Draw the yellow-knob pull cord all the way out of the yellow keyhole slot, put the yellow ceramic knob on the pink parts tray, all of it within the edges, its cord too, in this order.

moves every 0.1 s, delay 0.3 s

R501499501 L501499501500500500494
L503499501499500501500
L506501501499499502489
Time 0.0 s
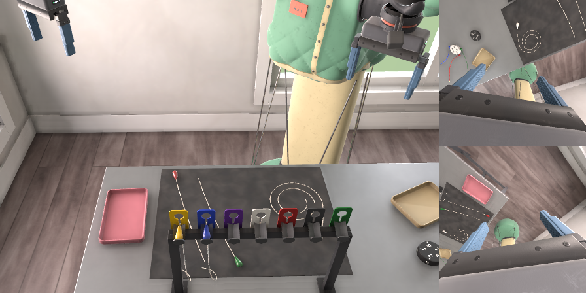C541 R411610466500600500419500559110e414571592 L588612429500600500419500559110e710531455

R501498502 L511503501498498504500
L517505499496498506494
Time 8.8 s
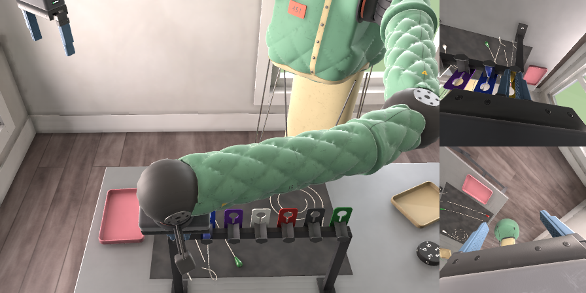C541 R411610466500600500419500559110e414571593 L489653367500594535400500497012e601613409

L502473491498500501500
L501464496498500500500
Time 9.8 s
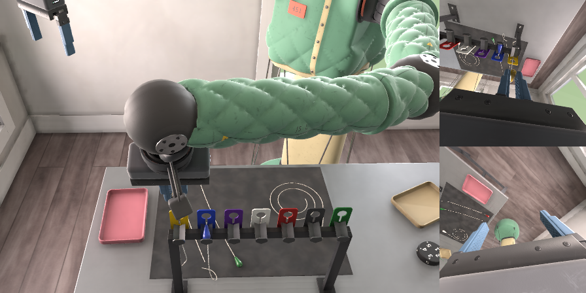C541 R411610466500600500419500559110e414571593 L489617364499596527400500497012e597591412

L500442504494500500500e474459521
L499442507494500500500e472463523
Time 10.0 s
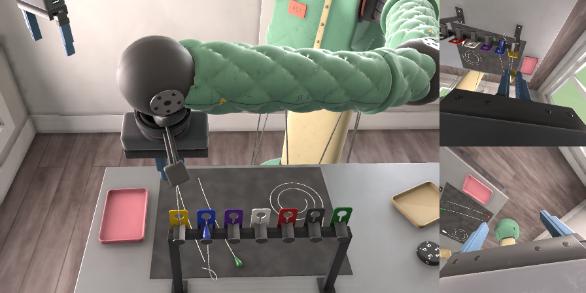C541 R411610466500600500419500559110e414571593 L488605364500597523400500497012e595584414

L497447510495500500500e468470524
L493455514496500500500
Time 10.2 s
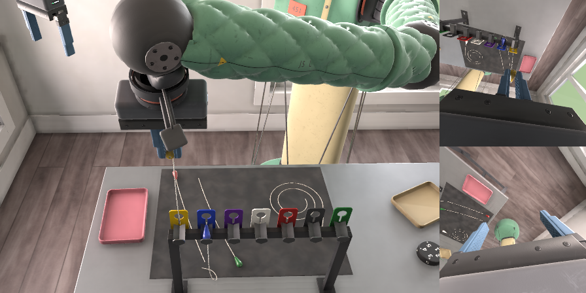C541 R411610466500600500419500559110e414571593 L488594365500598520400500497012e593575417

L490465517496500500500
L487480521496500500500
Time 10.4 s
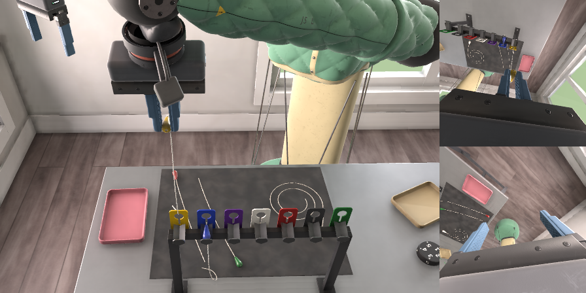C541 R411610466500600500419500559110e414571593 L487582366500599515400500497012e591567420

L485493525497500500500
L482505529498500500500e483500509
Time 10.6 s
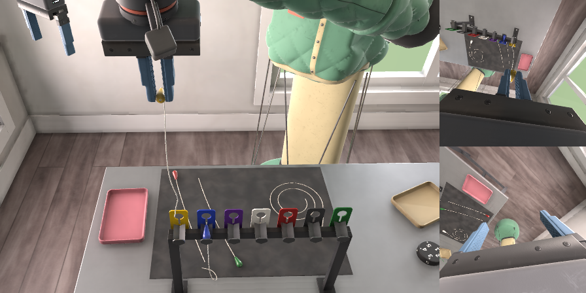C541 R411610466500600500419500559110e414571593 L486574368500599513400500497012e589565422

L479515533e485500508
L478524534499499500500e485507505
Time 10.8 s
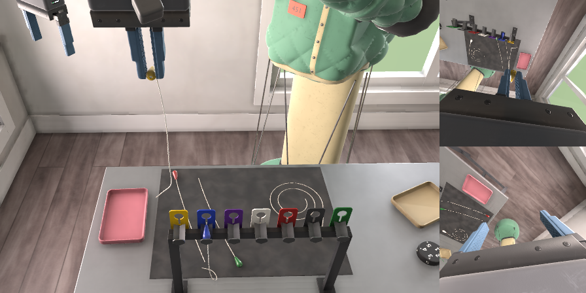C541 R411610466500600500419500559110e414571592 L481569374500600509400500497012e587562424

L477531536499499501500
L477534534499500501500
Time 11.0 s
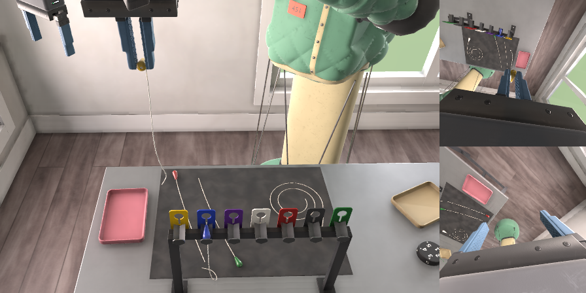C541 R411610466500600500419500559110e414571592 L477572380500600508400501497012e587561425

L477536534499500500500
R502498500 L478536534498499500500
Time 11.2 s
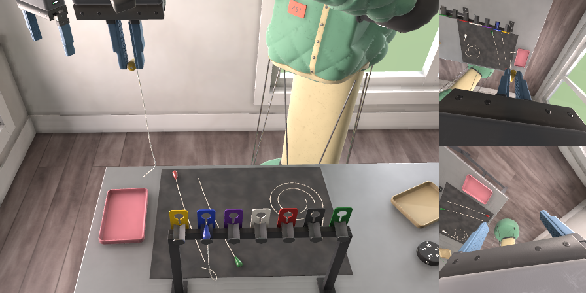C541 R411610466500600500419500559110e414571592 L473576386500600507400501496012e586561425

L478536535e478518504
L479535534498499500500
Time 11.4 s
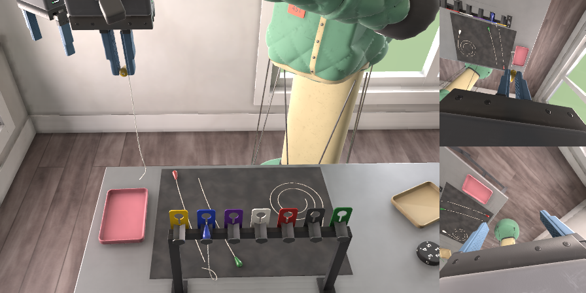C541 R411610466500600500419500559110e414571592 L466585395500600506400500496012e584567424

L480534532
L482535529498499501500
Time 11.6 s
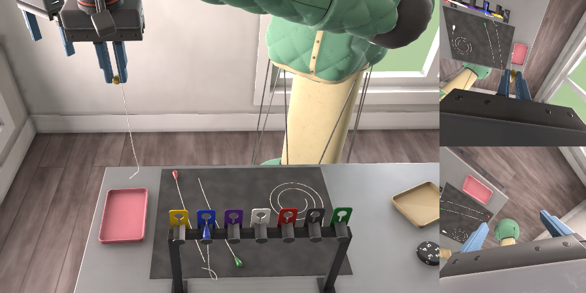C541 R411610466500600500419500559110e414571592 L461594402500600504400500495012e582570423

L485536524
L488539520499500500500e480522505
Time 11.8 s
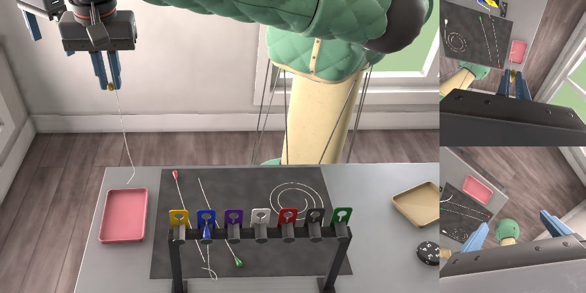C541 R411610466500600500419500559110e414571592 L456601409501600503400501495012e579572424

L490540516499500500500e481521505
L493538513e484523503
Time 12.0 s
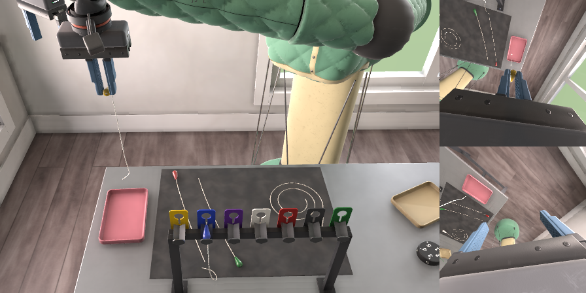C541 R411610466500600500419500559110e414571592 L452609415500600501400500494012e577576424

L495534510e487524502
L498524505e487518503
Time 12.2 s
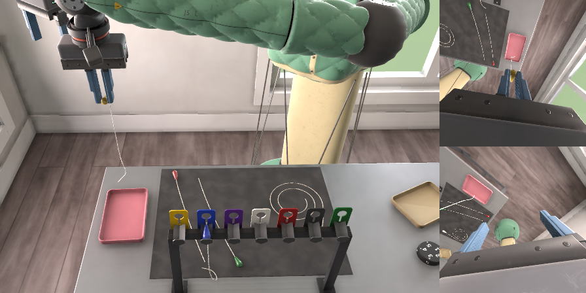C541 R411610466500600500419500559110e414571592 L449618419501600501400501494012e575579424

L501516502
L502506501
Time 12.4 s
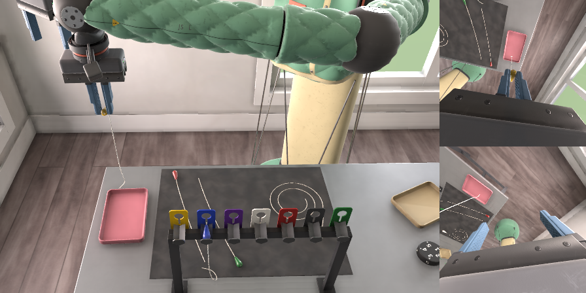C541 R411610466500600500419500559110e414571592 L447626421500600500400500494012e574583423

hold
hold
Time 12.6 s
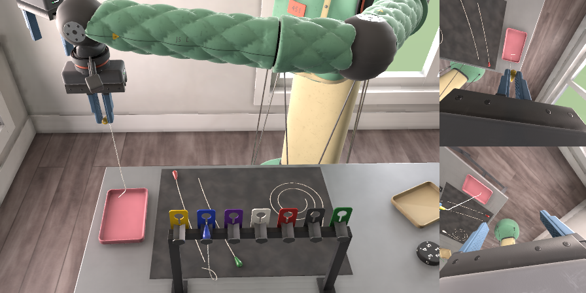C541 R411610466500600500419500559110e414571592 L446631422500600500400500494012e574585423

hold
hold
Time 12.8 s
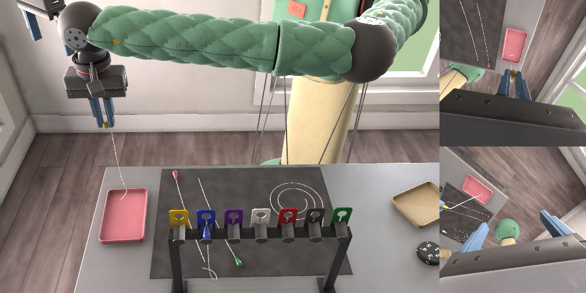C541 R411610466500600500419500559110e414571592 L446633422500600500400500494012e574585423

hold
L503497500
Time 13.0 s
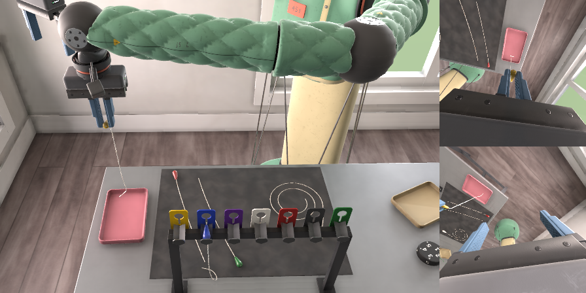C541 R411610466500600500419500559110e414571592 L447633422500600500400500494012e574585423

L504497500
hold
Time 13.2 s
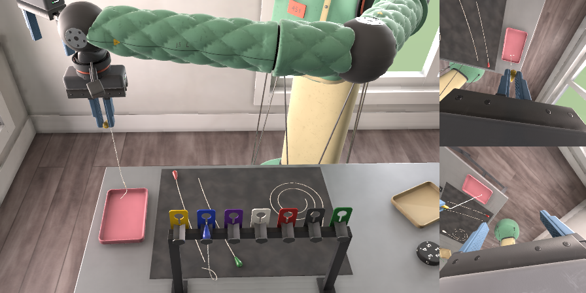C541 R411610466500600500419500559110e414571592 L446633422500600500400500494012e574585423

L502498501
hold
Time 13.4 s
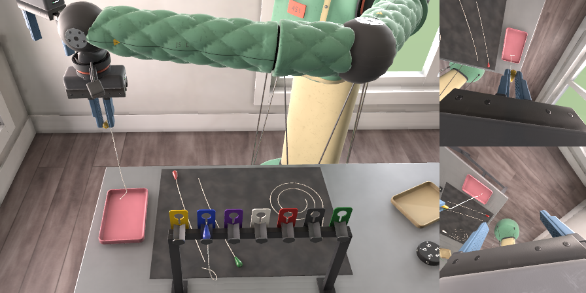C541 R411610466500600500419500559110e414571592 L447632422500600500400500494012e575585423

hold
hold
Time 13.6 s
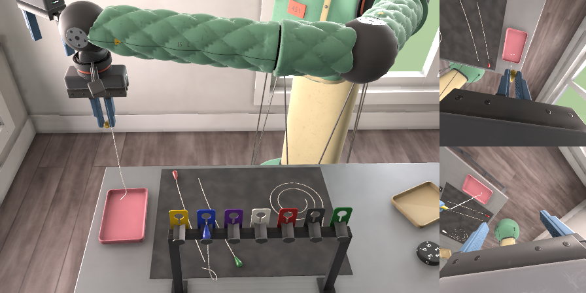C541 R411610466500600500419500559110e414571592 L447632422500600500400500494012e575585423

hold
hold
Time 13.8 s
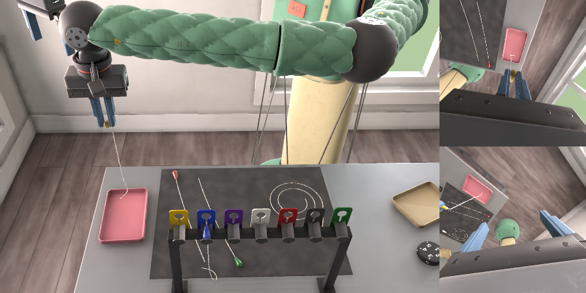C541 R411610466500600500419500559110e414571592 L447632422500600500400500494012e575585423

hold
L502503500
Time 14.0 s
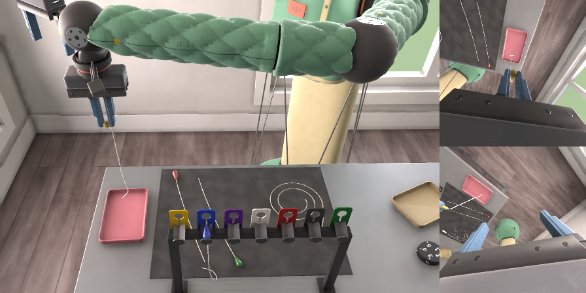C541 R411610466500600500419500559110e414571592 L447632422500600500400500494012e575585423

L502508500
L502515500
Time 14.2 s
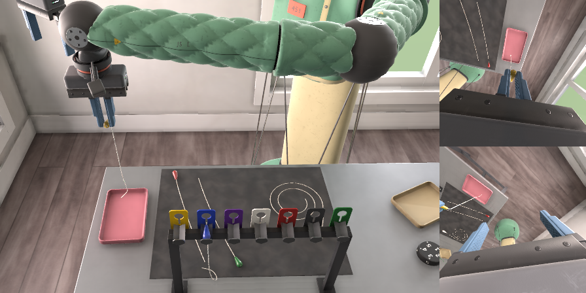C541 R411610466500600500419500559110e414571592 L447632422500600500400500494012e575585423

L502521499
L502528499
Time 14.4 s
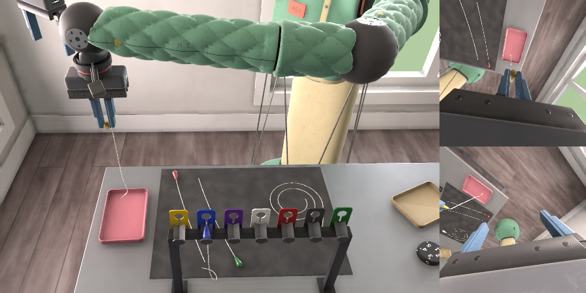C541 R411610466500600500419500559110e414571592 L447634422500600500400500494012e575586423

L503533499e492521501
L504536498
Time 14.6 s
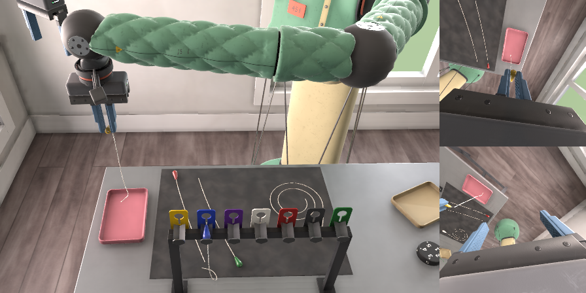C541 R411610466500600500419500559110e414571592 L447639422500600500400500494012e575589422

L505536498
L506536497
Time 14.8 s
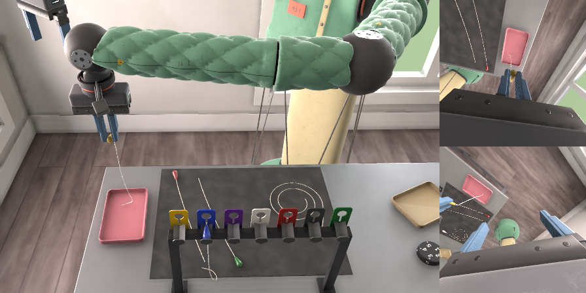C541 R411610466500600500419500559110e414571592 L447644422500600500400500494012e575591422

L508536496e495523500
L509537494
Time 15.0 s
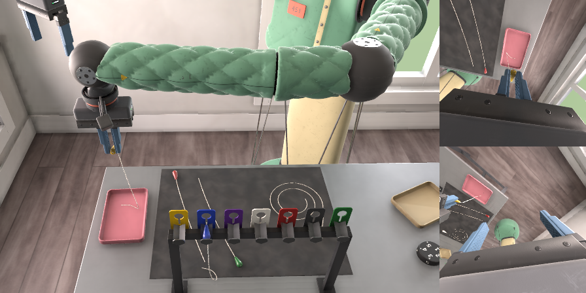C541 R411610466500600500419500559110e414571592 L448654421500600500400500494012e576597420

L509535494
L507537493
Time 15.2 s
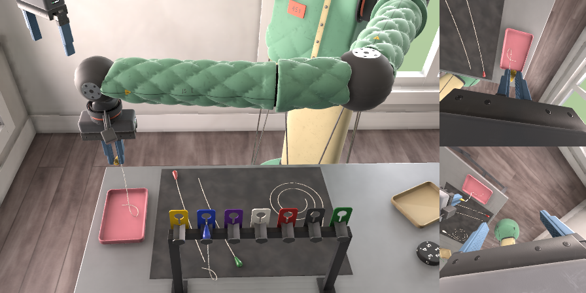C541 R411610466500600500419500559110e414571592 L449663420500600500400500494012e577601419

L505536492
L503536490e489523505
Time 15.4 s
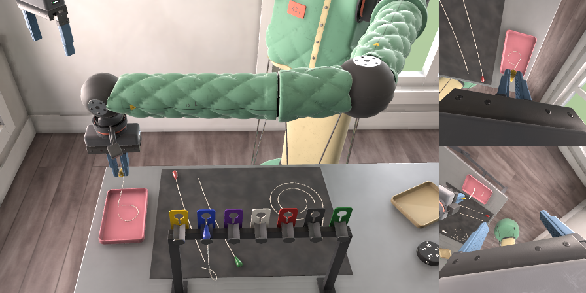C541 R411610466500600500419500559110e414571592 L451671418500600500400500494012e578605418

L501535488
L499534487
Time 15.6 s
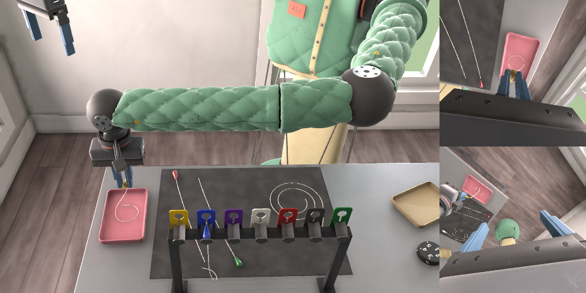C541 R411610466500600500419500559110e414571592 L451679417500600500400500494012e578610418

L499534489
L499528490
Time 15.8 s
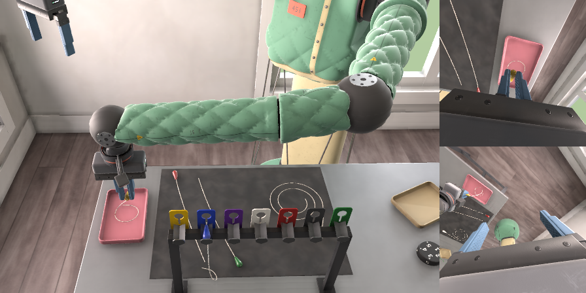C541 R411610466500600500419500559110e414571592 L451687414500600500400500494012e578613418

L500525492
L501519495e488515508
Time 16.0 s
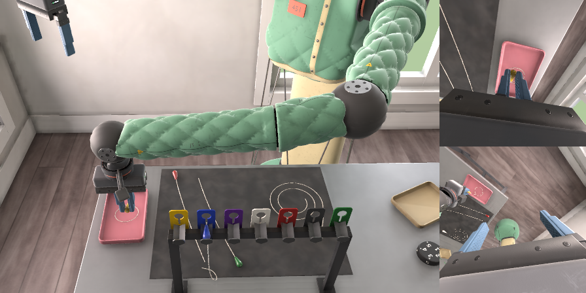C541 R411610466500600500419500559110e414571592 L451694411500600501400501494012e577618419

L501513497
L501507499
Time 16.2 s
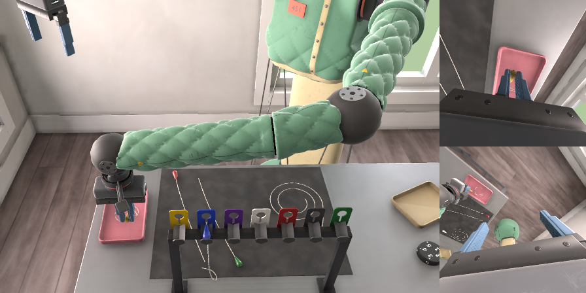C541 R411610466500600500419500559110e414571592 L450700409500600500400500494012e576621420

L501504501
hold
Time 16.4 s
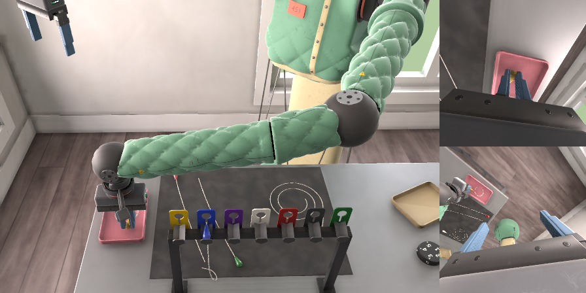C541 R411610466500600500419500559110e414572592 L450704409500600500400500494012e575622420

L502499500
hold
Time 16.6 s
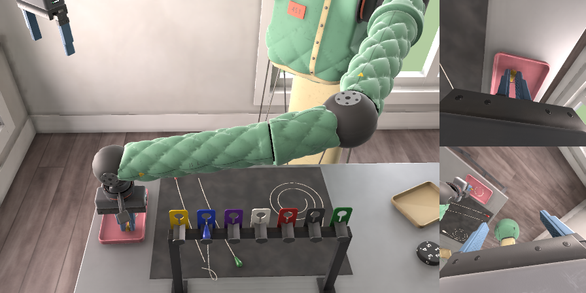C541 R411610466500600500419500559110e414572592 L450705409500600500400500494012e575623420

hold
L501498501500500500518
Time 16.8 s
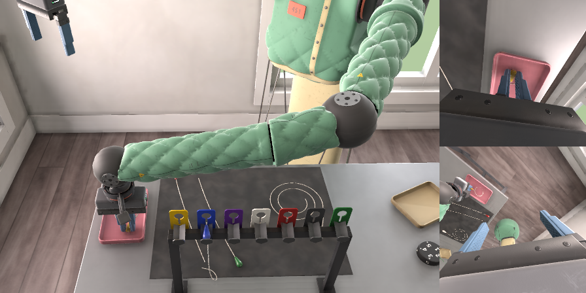C541 R411610466500600500419500559110e414572592 L450705409500600500400500494012e575623420

hold
hold
hold
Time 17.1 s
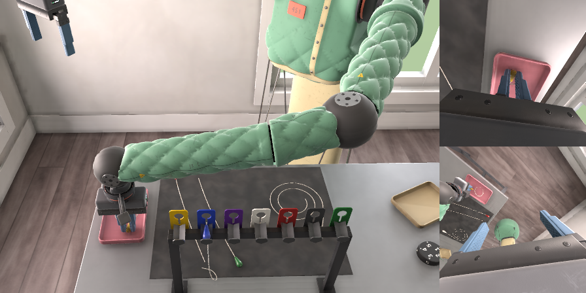C541 R411610466500600500419500559110e414572592 L450705409500600500400500494012e575623420

hold
hold
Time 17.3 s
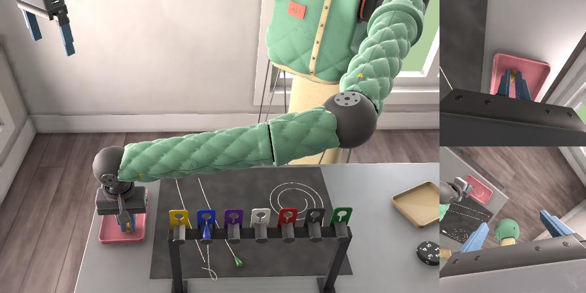C541 R411610466500600500419500559110e414572592 L450705409500600500400500494030e575623420

L502497500
L502491500
L501482501
L501469501
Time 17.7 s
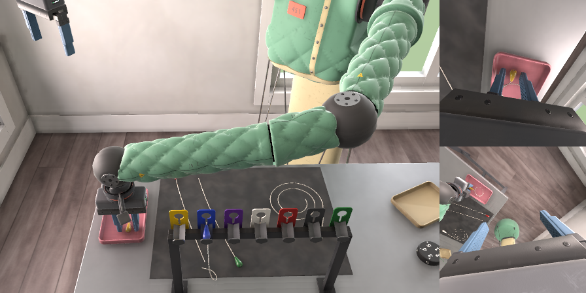C541 R411610466500600500419500559110e414572592 L450705409500600500400500494030e575623420

L501458500500500500513e494485503
Re500501490 L502450500e494479502
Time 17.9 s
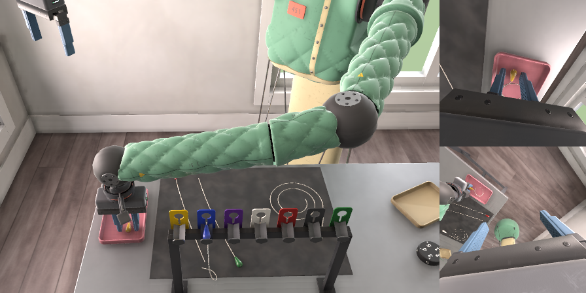C541 R411610466500600500419500559110e414572592 L450703409500600500400500494030e575622420

L502446500500500500526e494477503
L502455501
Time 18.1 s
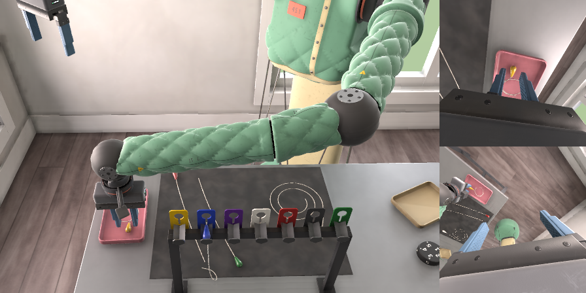C541 R411610466500600500419500559110e414572592 L450696409500600500400500494030e576618419

L501467501500500500514
L501479500
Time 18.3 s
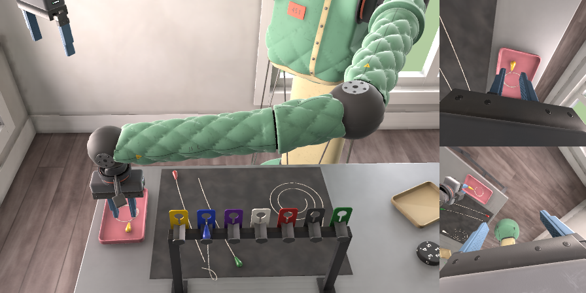C541 R411610466500600500419500559110e414571592 L450685409500600500400500494047e577611419

L501489500
hold
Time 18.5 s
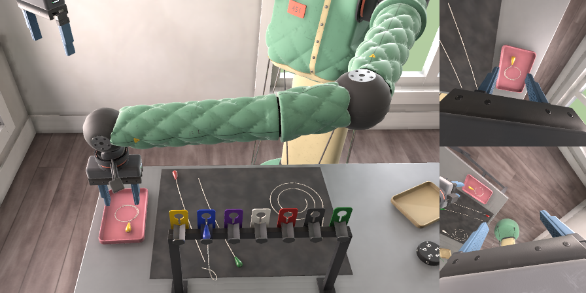C541 R411610466500600500419500559110e414571592 L451677409500600500400500494066e577608419

hold
hold
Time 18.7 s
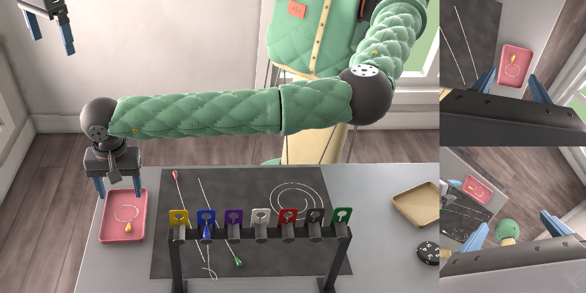C541 R411610466500600500419500559110e414571592 L450673409500600500400500494070e578607419

hold
hold
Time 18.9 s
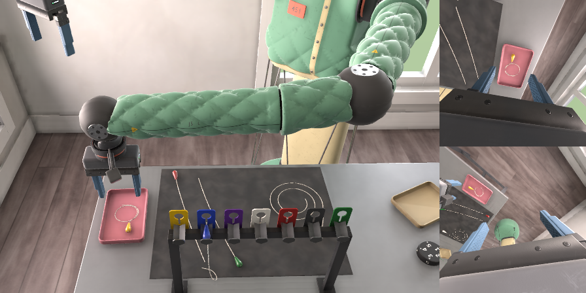C541 R411610466500600500419500559110e414571592 L450673409500600500400500494070e577607419

hold
hold
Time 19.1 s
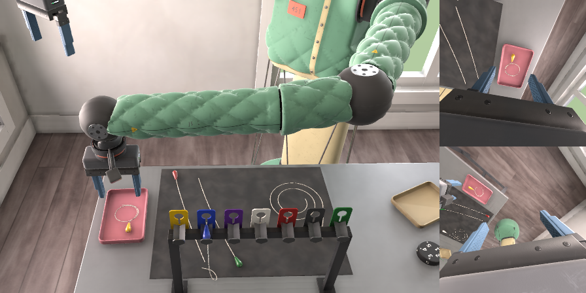C541 R411610466500600500419500559110e414571592 L450673409500600500400500494070e578607419

hold
hold
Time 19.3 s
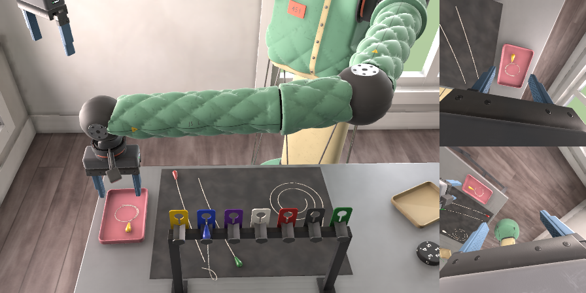C541 R411610466500600500419500559110e414571592 L450673409500600500400500494070e578607419

hold
hold
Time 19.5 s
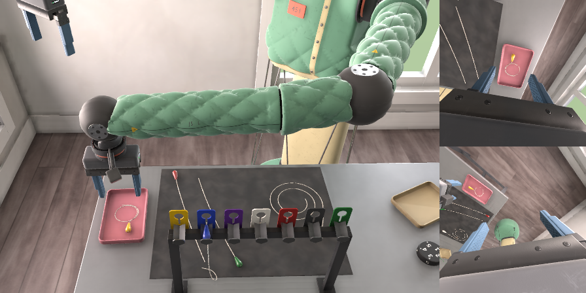C541 R411610466500600500419500559110e414571592 L450673409500600500400500494070e577607419

hold
